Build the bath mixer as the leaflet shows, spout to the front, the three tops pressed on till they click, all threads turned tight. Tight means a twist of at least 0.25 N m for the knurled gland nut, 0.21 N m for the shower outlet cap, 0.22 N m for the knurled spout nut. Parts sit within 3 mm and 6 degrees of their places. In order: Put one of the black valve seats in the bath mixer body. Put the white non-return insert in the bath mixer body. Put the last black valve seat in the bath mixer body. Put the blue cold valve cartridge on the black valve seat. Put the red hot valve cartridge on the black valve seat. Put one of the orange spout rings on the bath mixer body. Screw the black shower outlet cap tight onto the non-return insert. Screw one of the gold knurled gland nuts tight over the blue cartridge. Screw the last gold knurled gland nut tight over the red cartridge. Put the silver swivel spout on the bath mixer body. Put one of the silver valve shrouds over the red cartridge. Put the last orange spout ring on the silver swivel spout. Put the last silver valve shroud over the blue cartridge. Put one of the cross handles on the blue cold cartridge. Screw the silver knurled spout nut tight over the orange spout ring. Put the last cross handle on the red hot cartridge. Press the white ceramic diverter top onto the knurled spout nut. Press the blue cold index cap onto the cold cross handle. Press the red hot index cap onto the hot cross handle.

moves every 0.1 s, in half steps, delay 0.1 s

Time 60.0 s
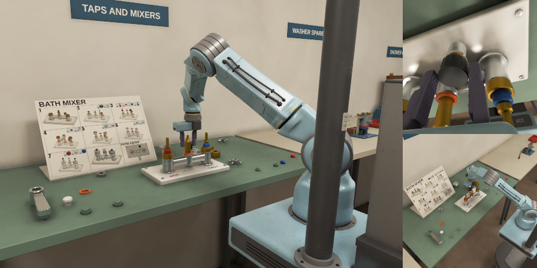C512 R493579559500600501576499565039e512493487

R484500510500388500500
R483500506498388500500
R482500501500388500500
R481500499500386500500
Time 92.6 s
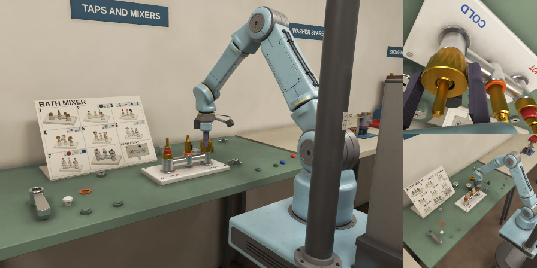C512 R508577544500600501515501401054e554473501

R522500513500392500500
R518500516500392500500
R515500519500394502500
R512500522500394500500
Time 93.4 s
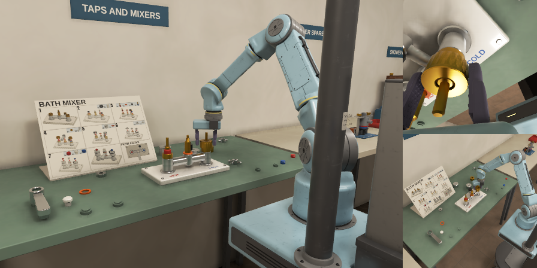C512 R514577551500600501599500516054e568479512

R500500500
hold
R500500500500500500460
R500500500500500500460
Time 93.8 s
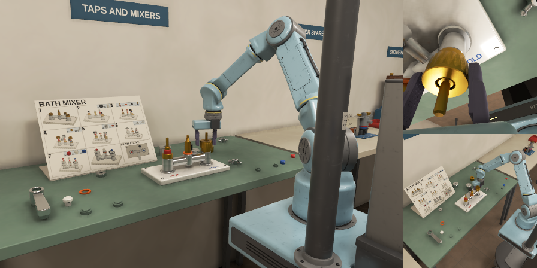C512 R514577552500600501598500520052e568479512

R500500500500500500460
R502500501500500500460
R502500500500506500490
R502502491498542500490
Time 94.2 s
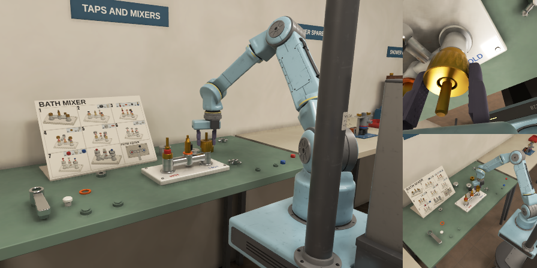C512 R513577551500600501598500519047e568479512

R500502484498582500490
R497502480500602500500
R493502479500608500500
R489502482500608500500
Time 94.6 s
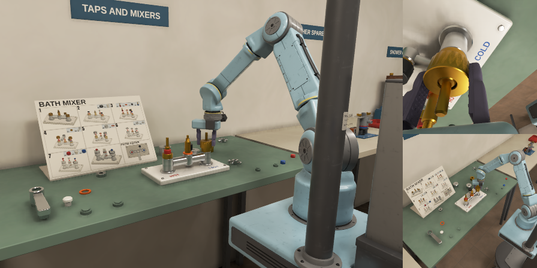C512 R513577547499600501588501452047e563475507

R486502485500608500500
R482502488500608500500
R479502491500610500500
R478502495500610500500
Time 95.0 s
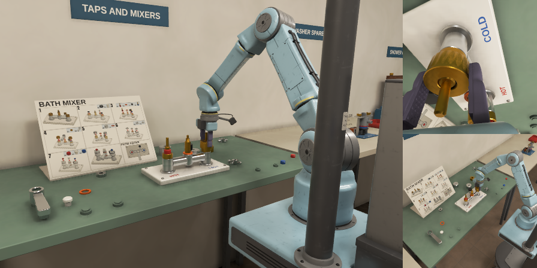C512 R509577545499600501525501403047e554473501

R477502500500614500500
R479502505498612500500
R480502509498612500500
R483502515498612500500
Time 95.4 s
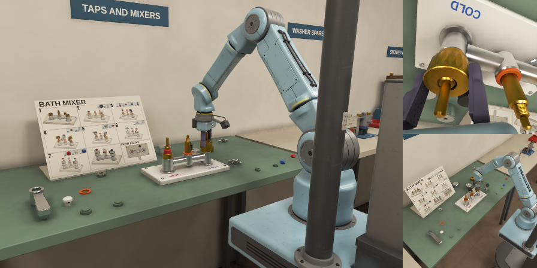C512 R504577545499600501444501417047e545474497

R486502518498612500500
R489502521498612500500
R493502522498614500500
R498502523500612500500
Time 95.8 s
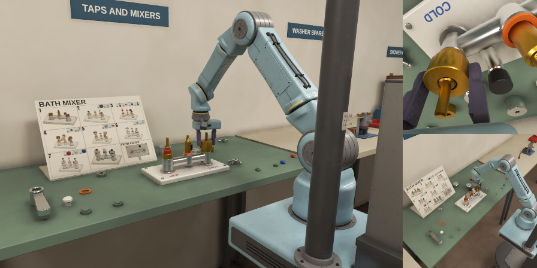C512 R502577550500600501401500487047e537477494

R504502524500612500500
R508502523500612500500
R513502519500612500500
R517502516500612500500
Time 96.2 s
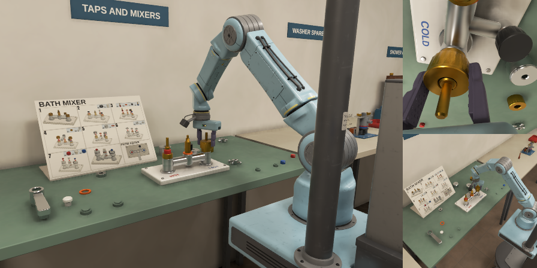C512 R503577554500600501425499566047e530479492

R520502514500612500500
R521502509500612500500
R524502504500610500500
R523502500500610500500
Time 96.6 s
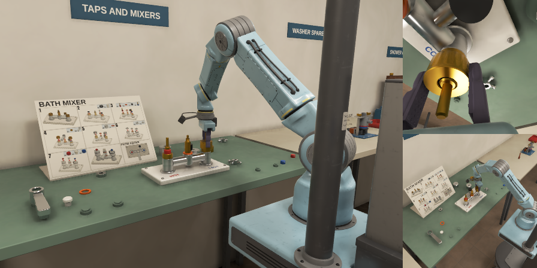C512 R507577556499600501499499600047e524482489

R523502494500612500500
R520502491500612498500
R519502487500612498500
R516502483500612500500
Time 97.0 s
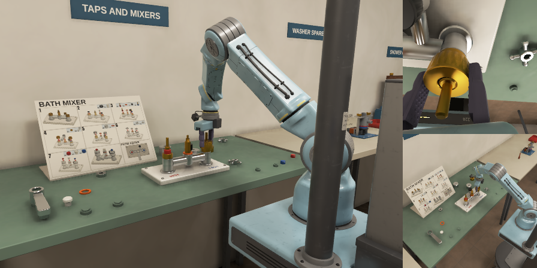C512 R512577554500600501575500567047e517485483

R512502481500612500500
R507502478500612500500
R503502479500610500500
R500502484500582500500
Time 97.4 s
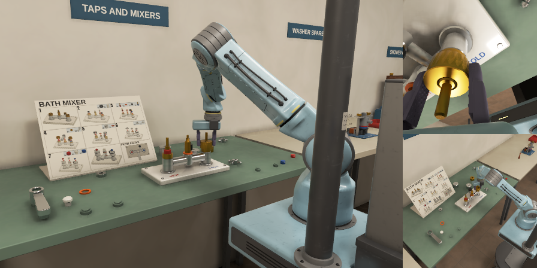C512 R513577549499600501599501489047e507491475

R500500494500538500500
hold
hold
R502500501500498500510
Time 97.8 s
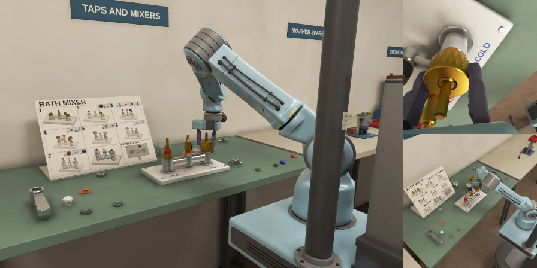C512 R513577548499600501596501472047e505492474

R502500501500498500508
R500500500
hold
hold
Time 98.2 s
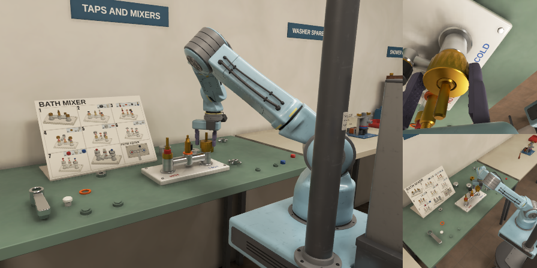C512 R513577548499600501596501473055e505492474

R504502499
R506500500500488500500e501502504
R505500511500446500500
R502500522500404500500
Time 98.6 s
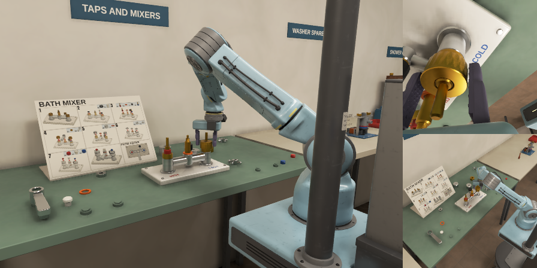C512 R514577549500600501599501489055e507491475

R499500527500384500500
R492500525500382500500
R483500523500380500500
R480498519500380500500
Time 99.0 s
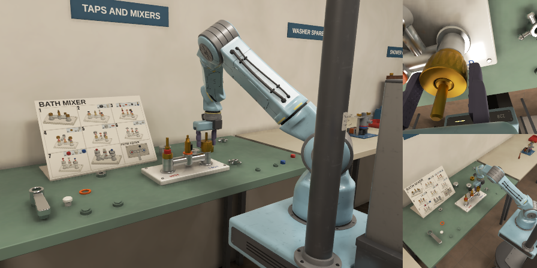C512 R512577555499600501571500571055e517485484

R477498514500382500500
R473500509500382500500
R472500503500380500500
R474500496500382500500
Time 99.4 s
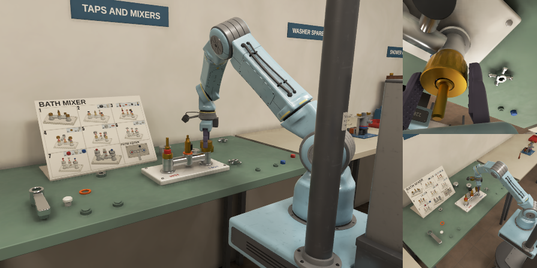C512 R507577557500600501489499599055e524483489

R475500490500382500500
R478500485500382500500
R481500480500382500500
R486500477500382500500
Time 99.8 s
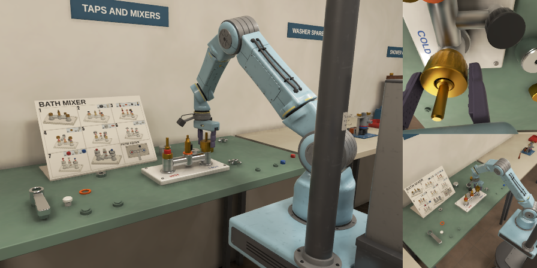C512 R502577554500600501416499554055e530480493

R491500473500382500500
R499500471500382500500
R504500474500382500500
R510500475500380500500
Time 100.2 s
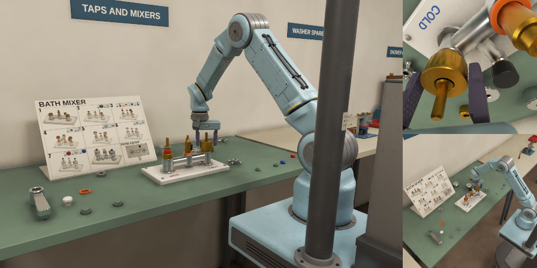C512 R501577548500600501405500467055e538476495

R515500478500382500500
R520500481500382500500
R523500486500384500500
R525500492500386500500
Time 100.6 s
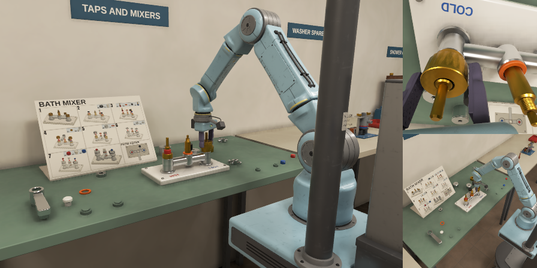C512 R505577544500600501466501406055e547474497

R526500497500388500500
R525500502500388500500
R525500508500390500500
R521500511500392500500
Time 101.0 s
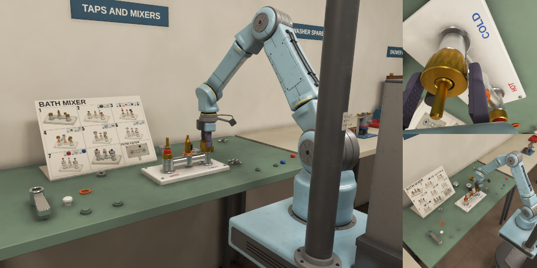C512 R511577544500600501547501412055e556473502

R518500516500390500500
R514500521500392500500
R507500519500416500500
R502502510498460500500
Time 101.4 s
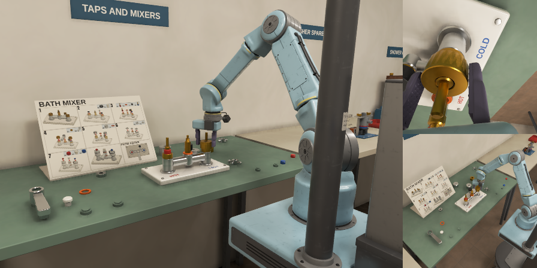C512 R514577548500600501595500468055e563476507

hold
hold
hold
R500500500500502500460
R500500500500500500460
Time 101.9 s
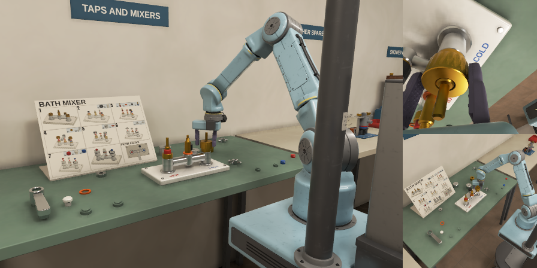C512 R514577548500600501596501472055e564476508

R500500500500500500460
R500500500500500500460
R502500500500500500490
R504500499500500500490
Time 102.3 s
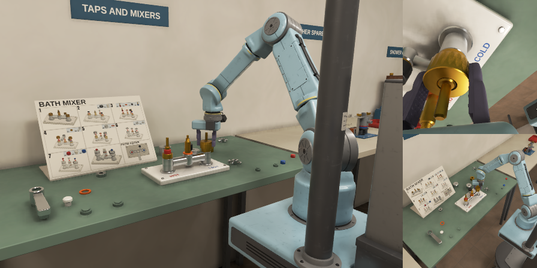C512 R513577549500600501596501472047e564476508

R500500494500524500490
R495500487500568500500
R489500482500598500500
R485500483500608500500
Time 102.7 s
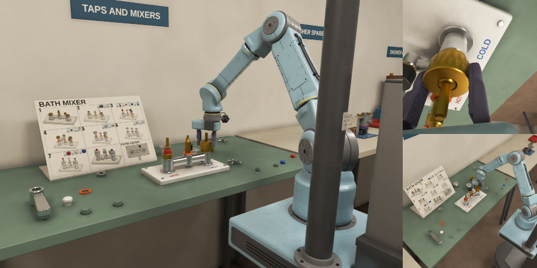C512 R512577547499600501582501443047e560475505

R482500488500606500500
R479500491500610500500
R478500495500612500500
R477500500500612500500
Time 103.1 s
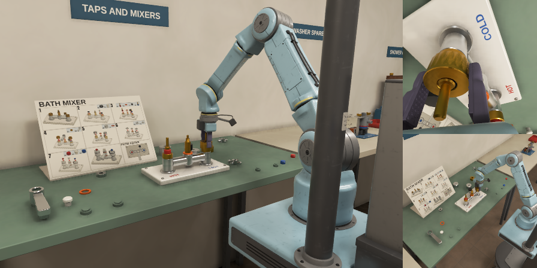C512 R508577544499600501514501401047e551474500

R478500503500612500500
R480500509500612500500
R483500513498612500500
R486500516498612500500
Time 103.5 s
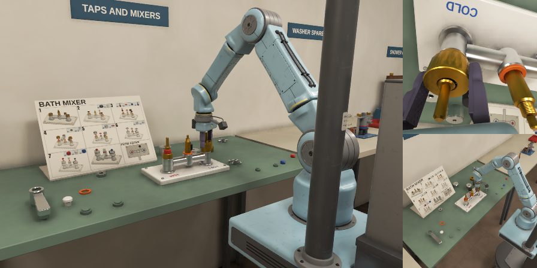C512 R504577546499600501435501424047e542475496

R488500519498612500500
R493500520500612500500
R497500521500610500500
R503500522500614500500
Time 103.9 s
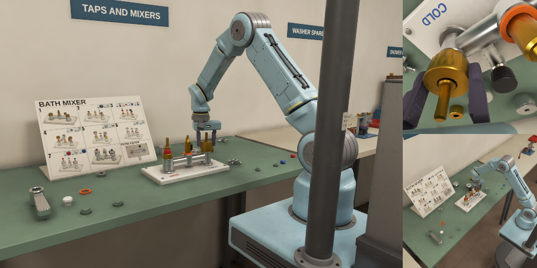C512 R502577550500600501400500497047e535478493

R507500521500612500500
R511500520500612500500
R517500516500612500500
R518500514500610500500
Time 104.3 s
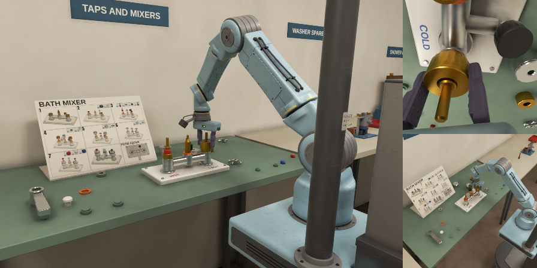C512 R503577554500600501432499573047e528481491

R521500509500612500500
R524500504500612500500
R523500500500612500500
R523500494500610500500
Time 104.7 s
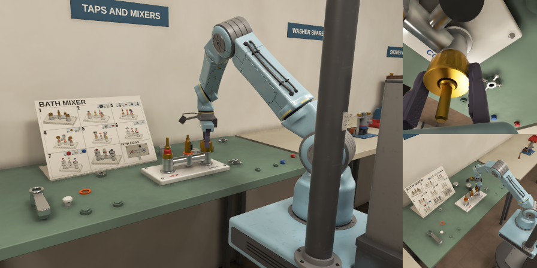C512 R508577556499600501510499600047e522483487

R522500490500612500500
R519500485500612498500
R514500482500610498500
R511500479500612500500
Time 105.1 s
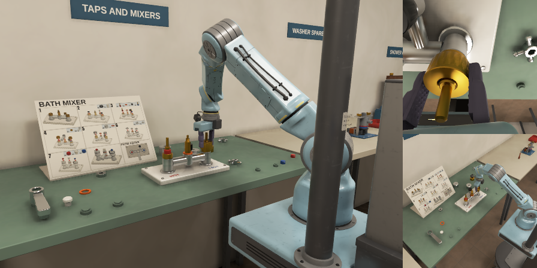C512 R512578553500600501581500559047e514487481

R507500478500610500500
R502500477500610498500
R499500480500594498500
R499500488500552500500
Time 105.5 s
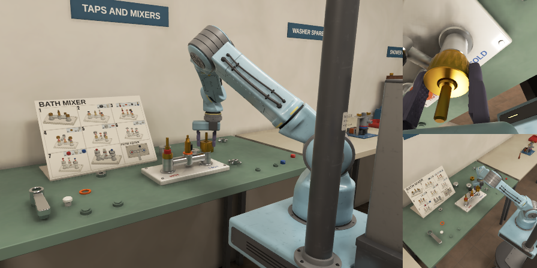C512 R513578549499600501598501481047e504494474

hold
hold
R502500500500498500510
R502500500500498500508
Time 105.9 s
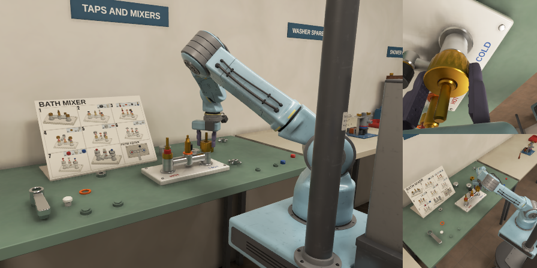C512 R513578548499600501594501467047e503494473

hold
hold
hold
R502500500
R504500499500496500500e496504499
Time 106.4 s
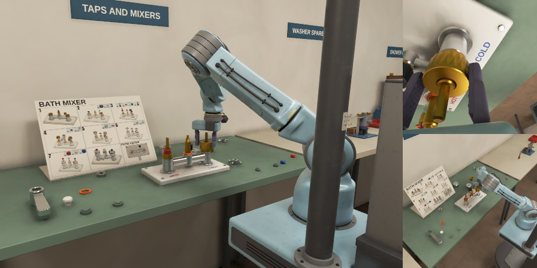C512 R513578548499600501595501467055e504494473

R506500509500460500500
R503500520500412498500
R501500527500386500500
R494500526500380500500
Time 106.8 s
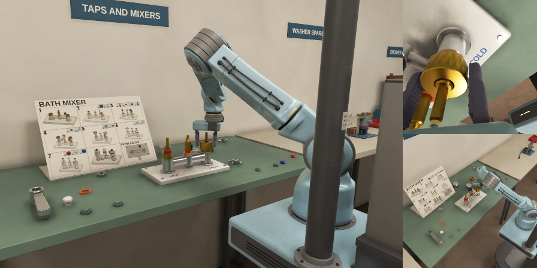C512 R514578551500600501600500510055e509490478

R488498526500380500500
R483498521500382500500
R479500516500382500500
R474500511500380500500
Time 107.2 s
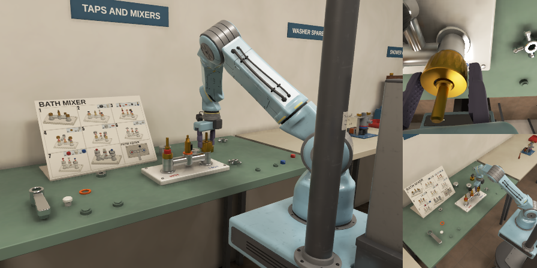C512 R511578556500600501554499584055e518485486

R473500507500382500500
R473500499500382500500
R473500492500380500500
R476500487498382500500
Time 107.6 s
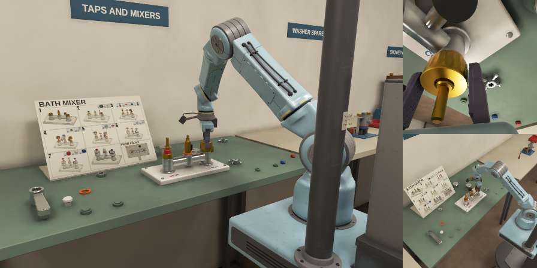C512 R505578556500600501468499595055e525482490

R479498483500382500500
R484500479500382500500
R489500474500382500500
R495500472500382500500
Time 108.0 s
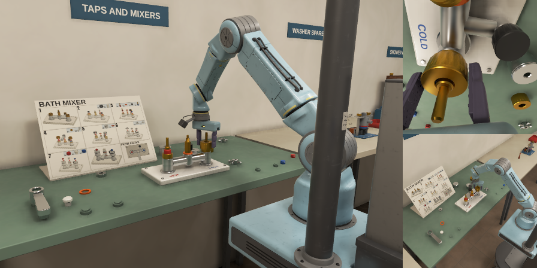C512 R501578553500600501406499534055e532479493

R499500473500382500500
R506500474500382500500
R513500476500380500500
R517498479500382500500
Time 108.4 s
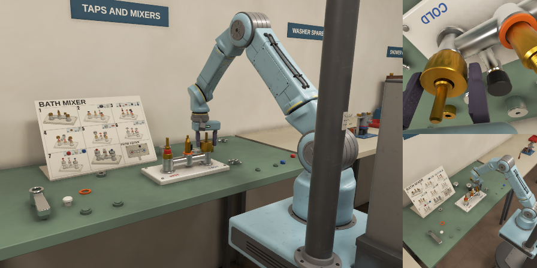C512 R502578547499600501414500448055e540475495

R522500482500380500500
R526500487500380500500
R526500496500384500500
R525500502500386500500
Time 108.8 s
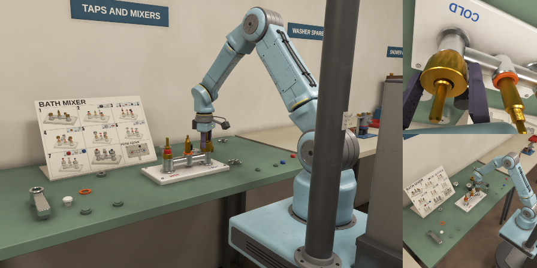C512 R507578543500600501487501401055e550473499

R524500506500390500500
R523500509500390500500
R520502514500392500500
R515502519500392500500
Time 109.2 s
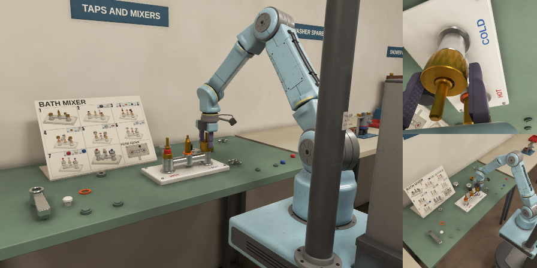C512 R512578545500600501565501424055e559474504

R509500518500410500500
R503500512500452500500
R501500504500486500500
hold
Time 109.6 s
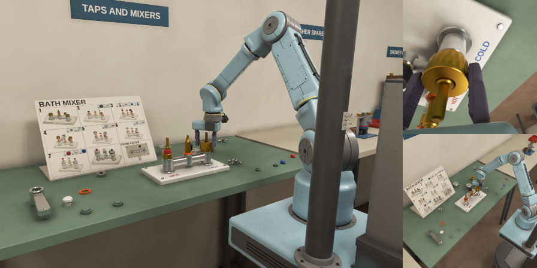C512 R513578548500600501594501467055e563476507

hold
R500500500500500500460
R500500500500500500460
R500500500500500500460
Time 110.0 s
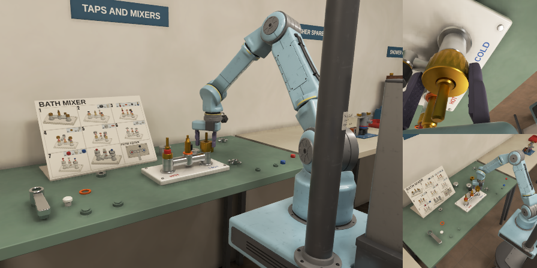C512 R513578548500600501595501467048e563476507

R502500500498502500490
R502500500498502500490
R502500500500500500490
R501500498500516500500
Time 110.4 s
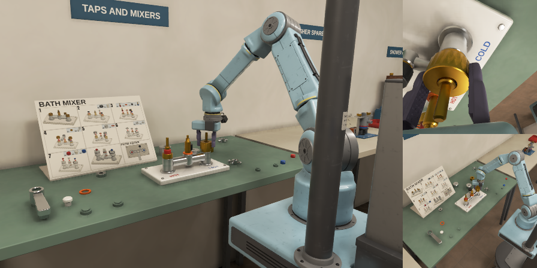C512 R513578548500600501594501467047e563476508

R496500491500558500500
R490500484500594500500
R486500485500608500500
R482500488500610500500
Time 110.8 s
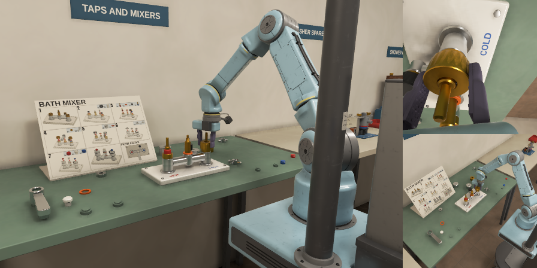C512 R511578546499600501568501426046e557474503

R480500493500610498500
R478500495500612498500
R477500500500614498500
R479500505500614500500
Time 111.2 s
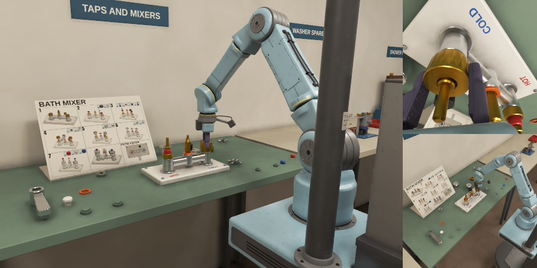C512 R507578544499600501491501400046e548474498

R480500509500614500500
R483500515498614500500
R486500518498614500500
R490500519498614500500
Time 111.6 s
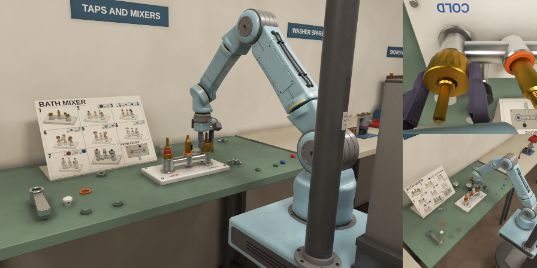C512 R503578547499600501419500442046e539476495

R495500522498614500500
R499500521498612500500
R503500522498614500500
R509500520498614500500
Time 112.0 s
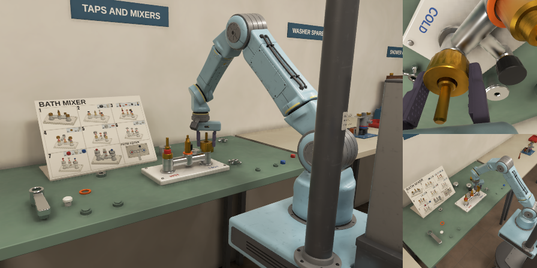C512 R502578552499600501403499523046e532479493

R513500517500612500500
R516500514500614500500
R519500512500612500500
R522500507500614500500
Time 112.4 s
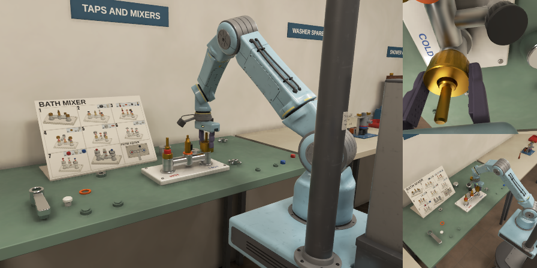C512 R505578555499600501454499589046e525482490

R523500502500614500500
R522500498500614500500
R521500493500612500500
R520500489498610500500
